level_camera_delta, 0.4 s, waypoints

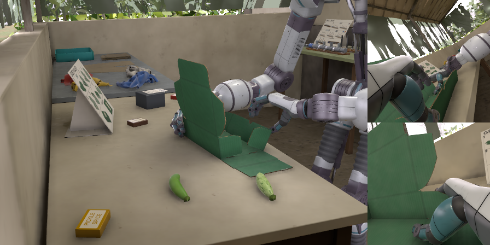R 13 490 1533, 12 54 -83, -85 -38 -36, 50, tips 41 27 152, 30 100 155, 6 94 155. L 272 410 1395, -50 74 45, 55 67 -50, 62, tips 21 -17 153, 30 -99 154, 5 -100 154. Base. Camera 1285, -1 28 96, 100 3 0

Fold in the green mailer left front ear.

R500512498501500503504t481496502m500500500 L497500488502504502498t500498500i499501500m500501500 B500500500
